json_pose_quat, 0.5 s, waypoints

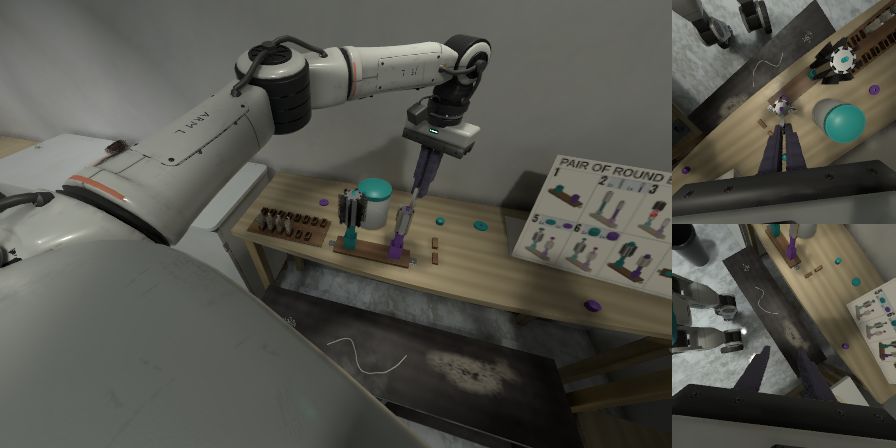R 442 -263 328, 9 28 -96, 95 -32 0, 51. L 607 164 236, 0 0 -100, 14 99 0, 6. Base. Head 38 46. Camera 133 49 577, 55 43 -72, 61 -79 0
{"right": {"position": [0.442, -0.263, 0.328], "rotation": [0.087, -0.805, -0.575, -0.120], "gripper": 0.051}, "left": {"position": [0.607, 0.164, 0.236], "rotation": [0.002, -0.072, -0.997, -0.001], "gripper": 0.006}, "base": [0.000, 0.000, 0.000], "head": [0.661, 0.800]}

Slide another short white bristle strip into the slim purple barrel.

{"right": {"position": [0.443, -0.263, 0.328], "rotation": [0.086, -0.804, -0.577, -0.119]}, "left": {"position": [0.607, 0.164, 0.186], "rotation": [0.000, -0.067, -0.998, 0.002], "gripper": 0.000}, "head": [0.659, 0.800]}
